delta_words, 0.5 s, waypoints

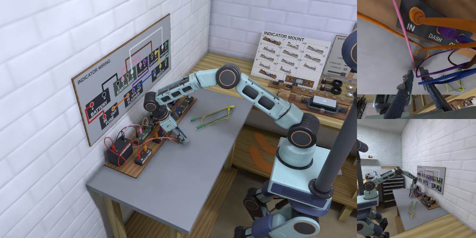R 26 977 1049, 51 85 9, -17 0 99, 22. Base. Camera 1009, 0 63 77, 100 0 0

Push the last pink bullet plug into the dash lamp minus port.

R down 3 tipaway 0 close 22 B500500500
